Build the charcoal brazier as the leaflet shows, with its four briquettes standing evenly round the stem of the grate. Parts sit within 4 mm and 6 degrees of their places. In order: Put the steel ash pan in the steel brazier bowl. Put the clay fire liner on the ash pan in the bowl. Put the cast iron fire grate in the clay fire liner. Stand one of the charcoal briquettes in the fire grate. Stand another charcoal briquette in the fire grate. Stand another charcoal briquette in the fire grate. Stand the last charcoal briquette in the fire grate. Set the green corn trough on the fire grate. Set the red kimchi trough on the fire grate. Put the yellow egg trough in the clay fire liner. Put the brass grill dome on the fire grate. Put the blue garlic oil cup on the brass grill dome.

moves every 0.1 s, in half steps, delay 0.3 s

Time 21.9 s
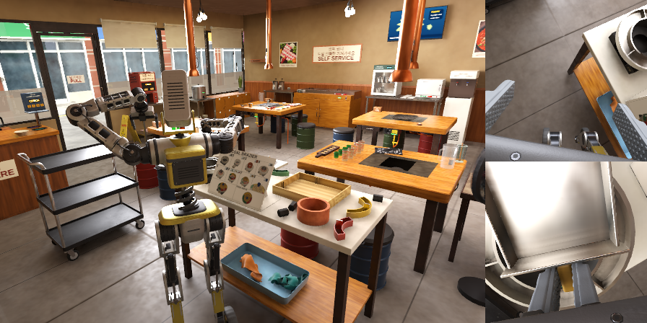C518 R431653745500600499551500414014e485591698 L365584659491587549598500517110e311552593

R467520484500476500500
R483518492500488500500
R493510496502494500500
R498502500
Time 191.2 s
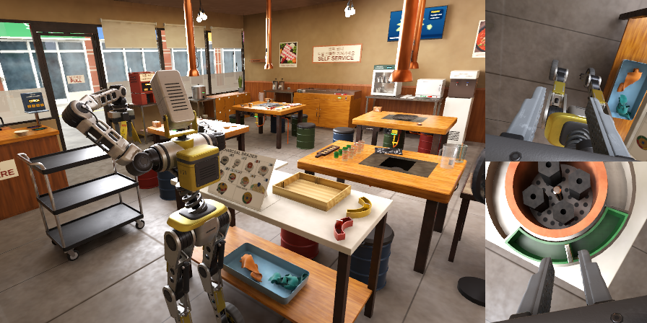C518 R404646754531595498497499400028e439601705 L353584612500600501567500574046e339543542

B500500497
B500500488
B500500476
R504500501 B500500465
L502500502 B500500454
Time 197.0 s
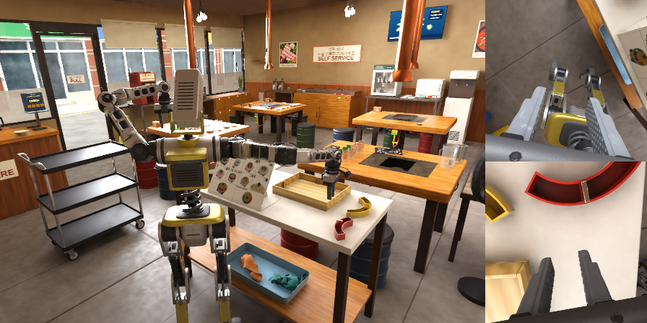C518 R604663581501600499444500417028e541594547 L394584660500600501600500508046e336542619

R506520481
R502512492
hold
hold
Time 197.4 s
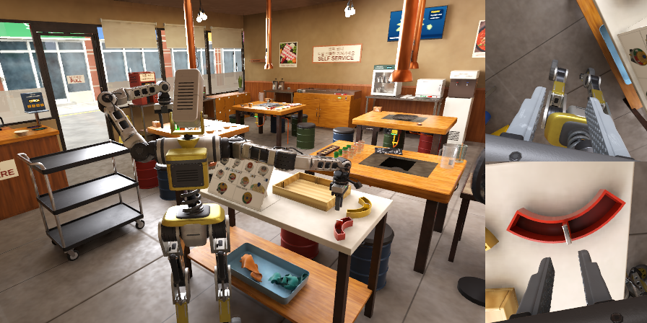C518 R608668570500600501445501416028e541598547 L394584660500600501600500507046e336542619

hold
hold
R504514499
R507530495
R507548495
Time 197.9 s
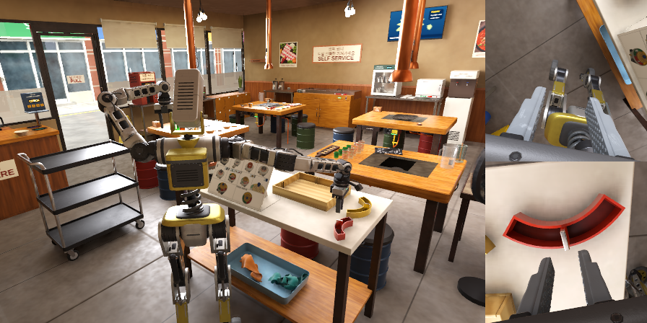C518 R608670569500600500445500416028e541599547 L394584660500600501600500507046e336542619

R505556497
R502554498
R500546500
R498534500
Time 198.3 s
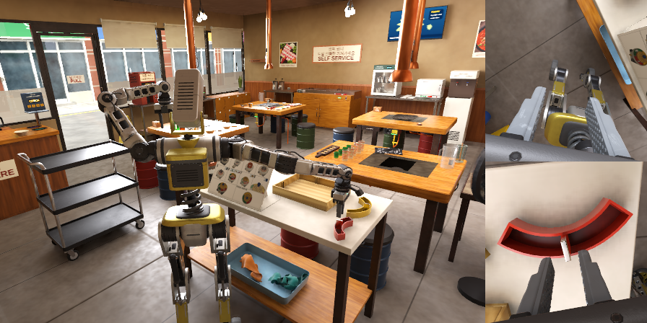C518 R609679568500600500445500416028e542604549 L394584660500600501600500507046e336542619

R500522498
R500512500
R500504500
hold
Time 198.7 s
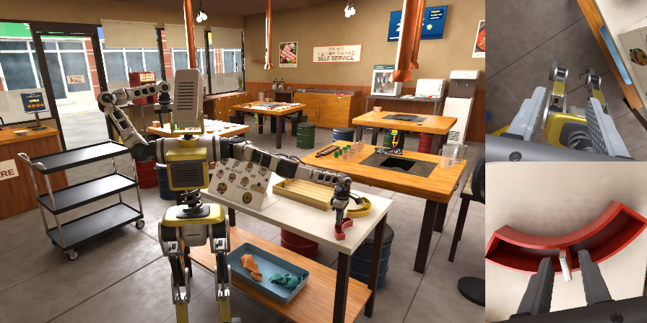C518 R609686568500600500445500416028e543607550 L394584660500600501600500507046e336542619

R500500500500500500472
R500500500
hold
hold
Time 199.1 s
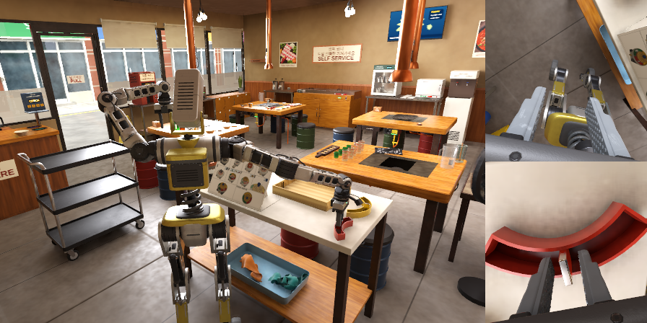C518 R609687568500600500445500416024e543608551 L394584660500600501600500507046e336542619

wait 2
R500484500
R500466502
R499442506500498500500
R496422518500496500500
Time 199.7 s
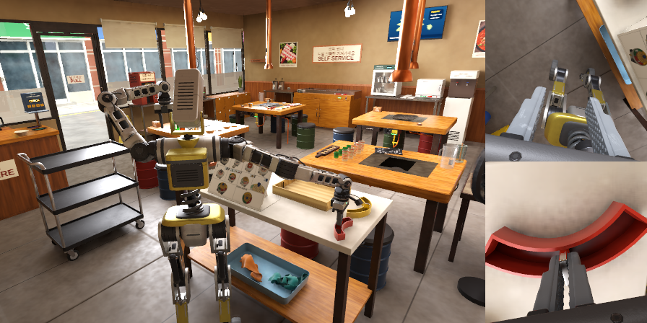C518 R609687568500600500445500416007e543608551 L394584660500600501600500507046e336542619

R492410543500490500500
R489408567500484500500
R483416586500478502500
R478428600500474502500
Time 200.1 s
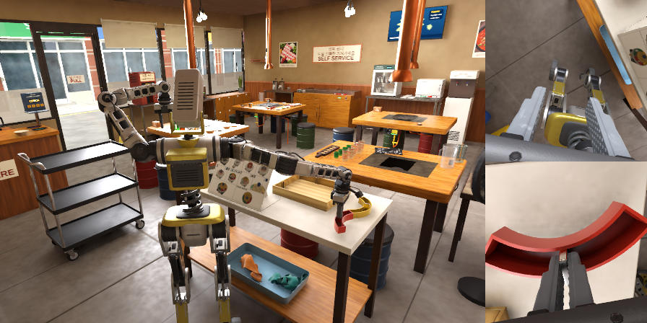C518 R609676570500600500446500416007e542602549 L394584660500600501600500507046e336542619

R472438606500472500500e518476522
R467446609500470500500e519486525
R461452610500468500500
R457458609500468500500
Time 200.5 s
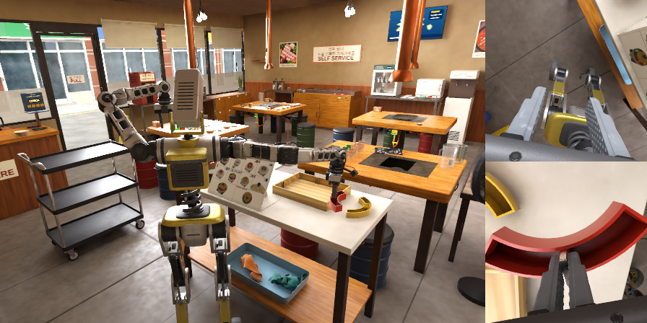C518 R605658587500600500460500408007e544592551 L394584660500600501600500507046e336542619

R453462608502466500500
R449464609502464500500
R443468608500464500500
R439472607500464500500
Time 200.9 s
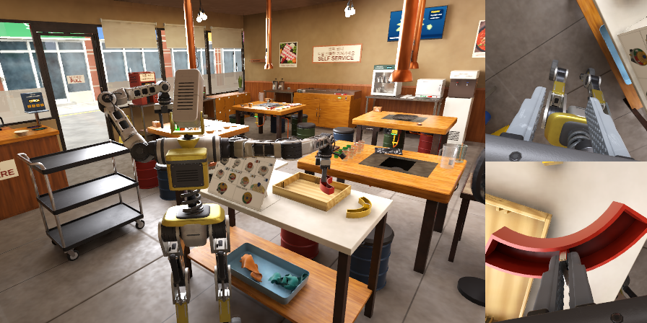C518 R596646613500600499485499401007e550588560 L394584660500600501600500507046e336543619

R437474605500462502500e533510565
R434476604500462502500e531514571
R430478601502460500500e528516576
R425482598502460500500
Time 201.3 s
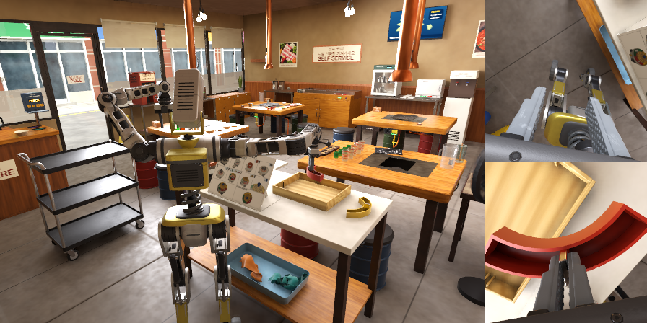C518 R585640634501600500509499400007e555587568 L394584660500600501600500507046e336543619

R421484597502460500500
R417486594500458500500
R414488591500458500500
R412492589500460500500
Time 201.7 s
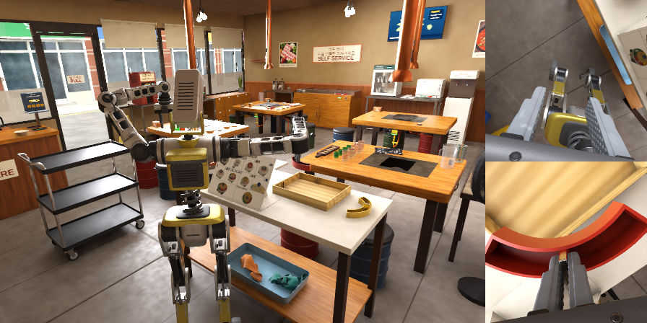C518 R570636655500600500537500407007e561591585 L394584660500600501600500507046e336543619

R409494586500460500500
R407494584500458500500
R404496581502460500500
R400500578502460500500e465516603
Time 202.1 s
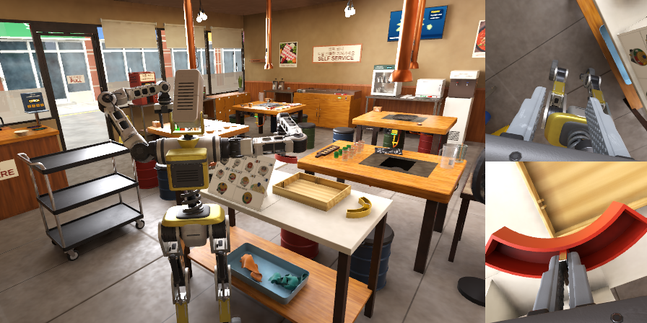C518 R552633675500600499564499423007e563596606 L394584660500600501600500507046e336543619

R399502574500462500500e455512601
R396502569500462500500e447508597
R391506566502462500500e446494586
R390508561502464500500e441482581
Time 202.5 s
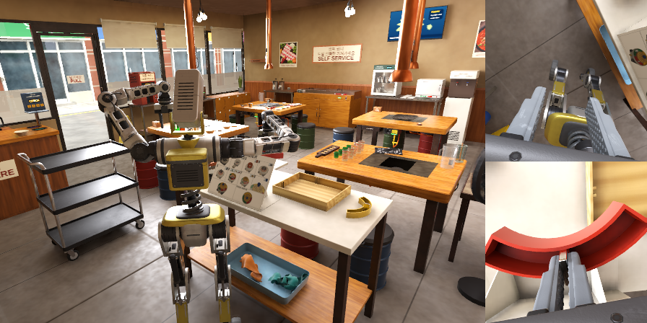C518 R532633693500600500584500446007e558602630 L394584660500600501600500507046e336543619

R389508557502466500500e436482574
R388510553502466500500e426492574
R387514548500466500500e421496566
R383516545500466500500
